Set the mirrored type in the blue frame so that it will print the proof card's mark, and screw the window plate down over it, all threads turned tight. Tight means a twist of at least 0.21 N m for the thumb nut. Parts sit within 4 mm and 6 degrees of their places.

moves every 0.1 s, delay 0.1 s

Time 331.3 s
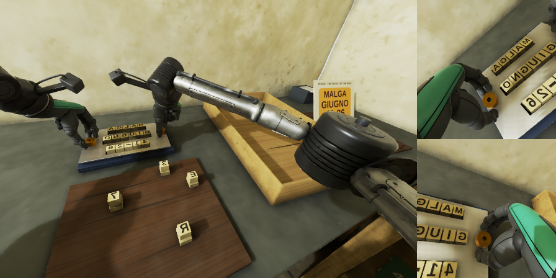C535 R466570363486599498486500599036t514521624i524571626m506573625r491540560l479540553e550534300 L421570342514599504526500404035t515478624i524428625m506429625r490459560l478459554e382522239 E487514

R500500502500448500500t501501500m500499500r500500502l500499504 L501499499501450501500r500500502l500500503
R500499503501450501500r500500502l500500504 L502499499500452501500m501500500l500500502e525487529
R500501502501453501500m500499500l500500502 L502500499499454501500r500500502
R499501502501456500500r500500502 L502500500499457501500r500500502
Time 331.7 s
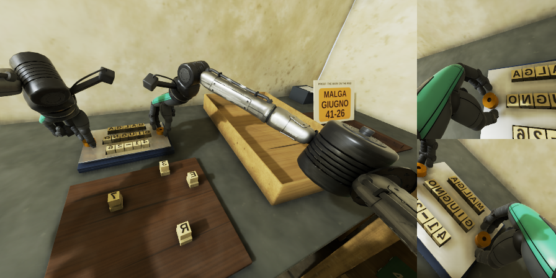C535 R466571363490599489425500566035t515522624i524572626m506573625r491540563l478539558e553538300 L421570342509599513581500441035t515479624i524428625m506428625r490459563l478460558e389518247 E487514

R499502501500469500500r500500502 L501501499499470501500r500500502l500500501
Lr500500502
R500500499501497500500r500500502 L500499499500497500500l501500501
Rl500500501
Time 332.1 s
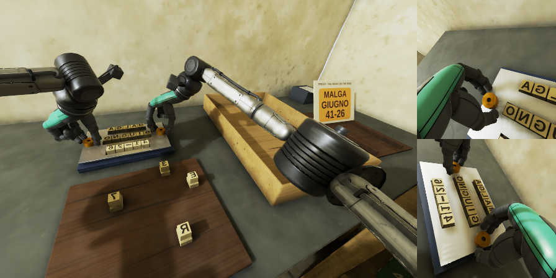C535 R466571363494599486407500536035t515522624i524572626m506572625r491540565l478539559e542537299 L421570342504599514596500472035t515479624i524428625m507428625r490459565l478460559e397517256 E487514

Lr500501501
Rt500504500i500495500m500496500 Lt500496500i500504500m500505500
Rt500505500i500494500 Li500505500
Ri500494500m500495500 Lt500496500m500505500
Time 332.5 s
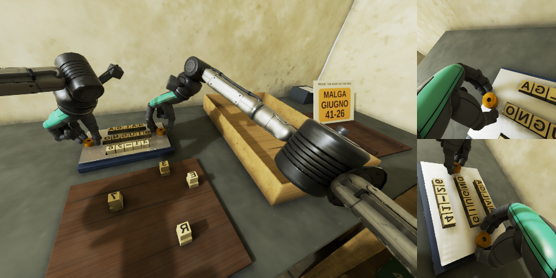C535 R466571363494599487407499536031t515523624i524570626m506570625r491540566l478539560e543538299 L422570343504599515596500472032t515477624i524430625m507431625r490460566l479460559e397517256 E487514

Rt500499500i500494500m500495500 Lt500497500i500505500m500505500
Rt500499500i500494500m500496500 Lt500497500i500505500m500501500
Ri499499500m500496501 Lt500497500i500501500
Rt500503500i499497499m500499500 Lt500498500i500502500m499503499
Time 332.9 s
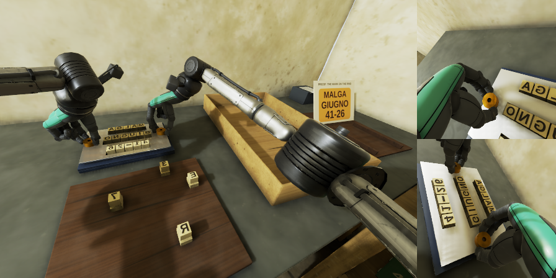C535 R466571363494599487407499536026t515523624i524564626m506565625r491540566l478539560e543538299 L421570343504599515596500472025t515474624i524434626m507433626r490460566l479460559e398517256 E487514

R501500500t501514497i498492497m500495498r499500498l501500498 Lt501488497i499507498m499509497r500499498l500500499
R501500500t502524493i498486496m499491496r500500497 Lt502478493i498513496m499514495r500500497l500500497
Rt503529490i498484494m499488494l501500497 Lt502473491i498515495m500515494
R501499500500506500500r500500497l501500497 L500500499500506500500r500500497
R501499500500523500500i498483494m500487495r500500497 L500500500500522500500t502474491m500515494r500500497l501499498e485498485
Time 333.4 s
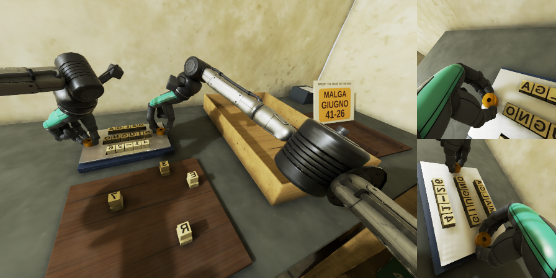C535 R466571363494599486407500536022t515526624i524563626m506564625r490540564l479539558e543538299 L422570343504599515596500472021t515472624i524435625m506435625r490460564l479460557e398517256 E487514

R502499499499538500500l501500497 L499500500500536499500i497514495m499515494l501499498
R502499497499546501500m500489496r500500497 L499500500500544499500r500500497l500499498
R501499497499549501500 L499500501500547500500
R501499497500551500500m499487495r500500497l500500498 L499501500500549500500t502473490r500499497l500500498e479510474
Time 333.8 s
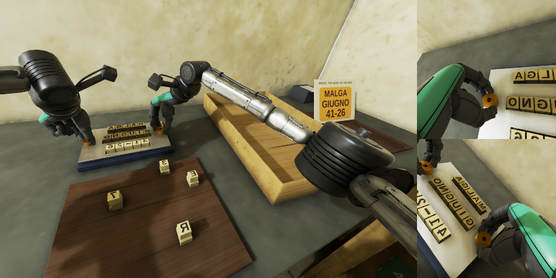C535 R466571363489599490431500572020t513527624i526562625m506564625r491540561l480539555e554538299 L422569342510599511576500435021t516472624i524436625m506436625r490460561l479459555e389517248 E487514

R500499497499552500500 L499501500500550499500
R500499497499553500500 L499501500500550499500r500499498l500499498
R500499498499552500500t507526491i495484494m500486494r499501499l500501499 L499501501500549500500
R500499498499551500500e455490495 L500501501500548500500
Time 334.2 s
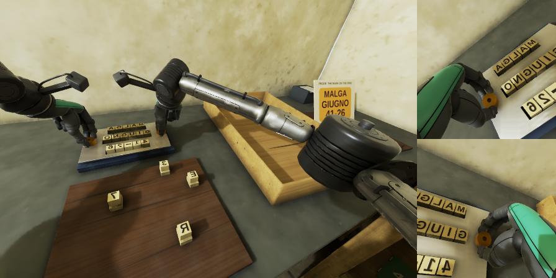C535 R466571363484599499495500600020t512528624i526562626m506564625r491540558l479539553e551535299 L421570342515599502517500402021t516472624i523436625m506436625r490459558l479459553e382522239 E487514

R500498498500543500500 L500501500500541499500r499499499l500500499
R500498498500526499500r500501499l500501499 L500501500500524499500
hold
Lt500473490m500513495r500498499
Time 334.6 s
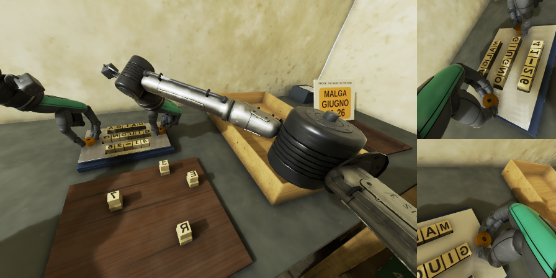C535 R466571363486599508550500587021t514527624i524563626m507564625r490541557l479540552e536532297 L421569343514599495465500406021t517472624i523436625m506436625r490458557l478458551e383527241 E487514

Rt506527491i497483494r500502499l500501499
Rt505523493i497485495m499489496r500501499 Lt500477492i499512497m500511496r500499499
Rt502510498i499494499m500495499 L500500499t500490498i500505499m500505499r500501500
R499497499t500499500i499500500m500501500r500499501l500499501 Lt500501500i499500500m499500500
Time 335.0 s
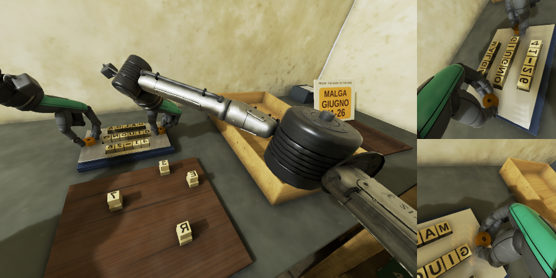C535 R466571362487599508551500586021t514527624i525563626m506564625r490542556l478542551e535532297 L421569343514599495464500407021t516472624i524436625m506436625r490457556l478458551e383527241 E487514

R499496499500499500500t500499500i500501500r500499501 L500499499500499500500i499499500m500499500
R500497499500496500500t500498499i500501499m500501499 L500499499500496500500t500502500i499498500m500498500
R500498500500481500500i500502499m500501499 L500499498500482500500t500502500i500498500m500498500e497490493
R500500500500464500500t500496500i500504500m500503500 L500499498499466501500t500504500i500496500m500495500r500500501l500500501
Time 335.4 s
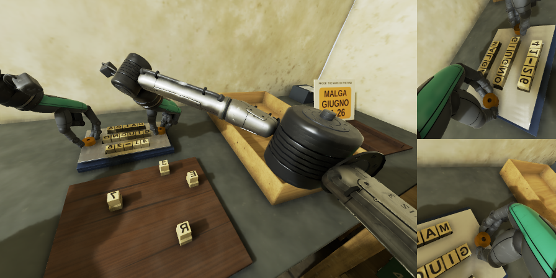C535 R466570362487599508549500587026t514525624i525566626m506566625r490541557l478541552e536532297 L421569343514599495466500406025t516475624i523433626m506434626r490458556l478458551e383527241 E487514

R501500500500453500500t500496501i499508500m500506500r500499504l500500503 L501499498500455501500t499504499i500494499m500493499r500502503
R501501500500449500500i499506500m500507501l501499503e540508504 L501499499501451500500t499503500r500502506l501502505
R501501501500448500500t501499500i499503499m500504500r499501505l501499506 L501499499501450500500t499501500i500498500m500498500r500501504l500501503e508495512
R500500502500448501500m500500501r500500505 L501499500500450500500r500500503l501503504
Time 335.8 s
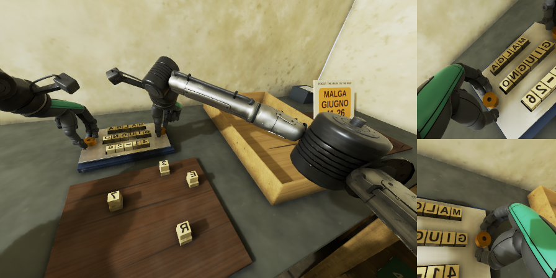C535 R466570362486599499493500600036t514521624i524572626m506572625r490540560l478540554e550534300 L421569342514599503520500402035t516478624i523428625m506428625r490460559l478459553e382522239 E487514

R500499502500448501500i500499500m500499500l500499504e506507499 L502499500500451501500r500500502l500501504
R500501502501450501500m500499500r500499503l500500502 L502500499500452501500l501501504
R500501503501453501500r500500502 L502500499500455501500r500500502e528491531
R499503502500457500500 L503501499500459500500r500500502e530491530
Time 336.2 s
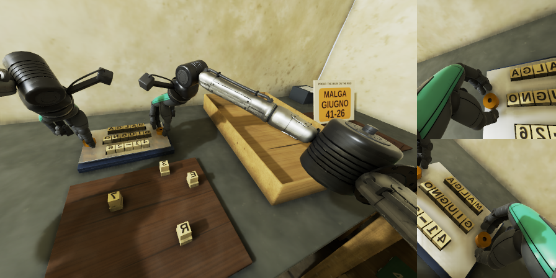C535 R466570363490599490429500571036t515521624i524572625m506572625r490540565l478539559e553537300 L421570343509599512577500436036t515479624i523428625m506428626r490460563l478461558e389520248 E487514

R499501501500471500500 L502500499499472500500r500500502
R499500499501487500500 Lr500500502
Rl500500501
L500499500500500500500
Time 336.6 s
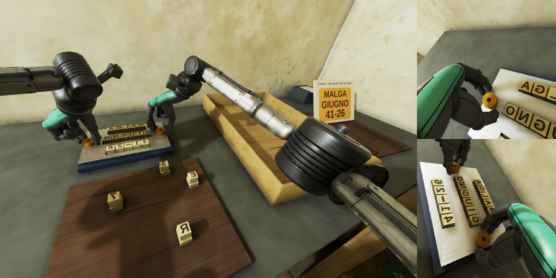C535 R466571363494599486407500536035t515521624i524572625m506572625r490540566l478539559e543537299 L422570342504599514596500471035t515479624i523428625m506428626r490460565l479461559e397517256 E487514

hold
Rt500504500i500495500m500495500 L500500500t500495500i500505500m500505500
hold
Ri500495500 Li500505500m500506500
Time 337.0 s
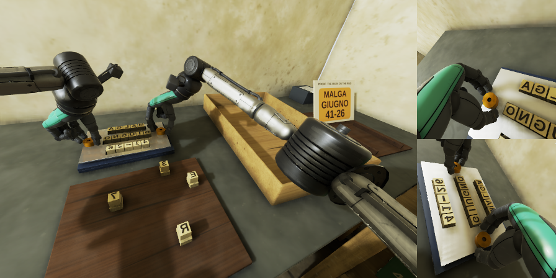C535 R466571363494599487406500535032t515523624i524570626m506570625r490540566l478539560e543537299 L422570343504599514596500471031t515477624i523430625m506430626r490460566l479461559e397517256 E487514

Rt500503500i500495500m500495500 Lt500496500i500505500m501506500
Rt500498500i500495500m500495500 Lt499496500i500501500m501506500
Ri500494500 Lt499500500i500501500m500501499
Rt500504499i500497499m500499499 Lt500491497i500505498m499505497r500500499
Rt501516497i499493498m500495498r500500498l501500498 Lt502482494i499510497m499509495r500500497l500500498
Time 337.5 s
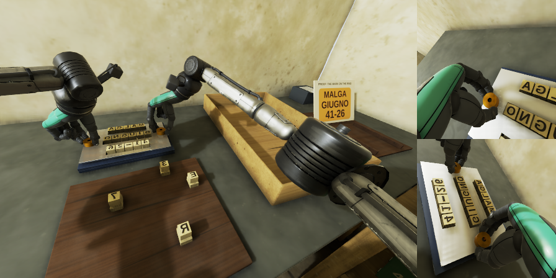C535 R466571363494599487407500536026t515523624i524564626m506565625r490540566l478539560e543537299 L421570342504599514596500471025t515474625i524433626m507434626r490460566l479461559e397517256 E487514

Rt502526493i498488496m499490496r500500497 Lt502483495m500509497l501500497
Rt502528491i497486495m499488495l501500497 Lt502481495i498509498m500510497r500500497
R501500500500508500500i497484495m499486495r500500497l501500497 L500499500500508500500i498510497r500500497l501499497
R501500499499525500500t503527491r500500497e529500503 L500499500500523500500t502481494m500510496r500500497e484498484
